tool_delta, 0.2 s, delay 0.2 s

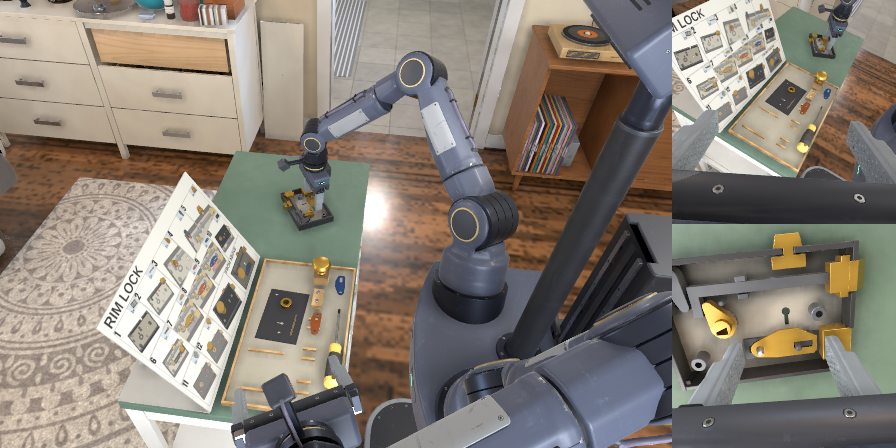R -43 921 1069, -4 100 8, -40 -9 91, 69. L -44 557 296, -22 50 84, 94 -11 32, 110. Base. Camera 948, 2 69 72, 100 -3 0

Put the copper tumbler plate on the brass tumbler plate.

R511475456500500492500 L500500500500500500500 B500500500
